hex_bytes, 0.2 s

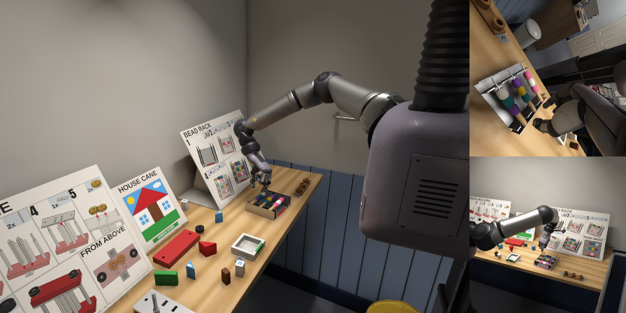R 69 433 824, -24 96 -15, 81 11 -58, 13, tips 13 22 104, 13 58 105, 5 36 60, -8 34 55. Base. Camera 522, -1 36 93, 100 2 0

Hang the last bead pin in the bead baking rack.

7C28E36DE800800800D6B8008008008008008008048078158017FD812800800800
